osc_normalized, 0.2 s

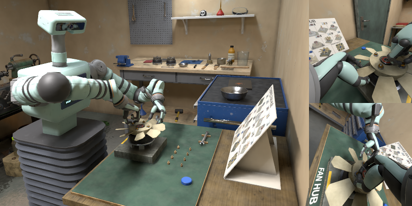R 397 -1 138, 0 -1 -100, 63 78 -1, 0, tips 15 30 89, 15 49 92, 5 37 54. L 463 74 120, -26 -59 -76, -92 40 0, 19, tips 13 -17 104, 13 -61 106, 5 -36 63. Base. Camera 885 -912 583, -37 87 -32, 93 37 -4

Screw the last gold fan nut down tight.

[0.000, 0.000, 0.007, 0.007, 0.001, -0.575, 1.00, 0.000, 0.000, 0.000, 0.000, 0.000, 0.000, 0.000, 0.006, -0.003, 0.000, 0.000, 0.000, 0.000, 0.000, 0.000, 0.91, 0.000, 0.000, 0.000, 0.000, 0.000, 0.000, 0.000, 0.000, 0.000, 0.000, 0.000, 0.000]
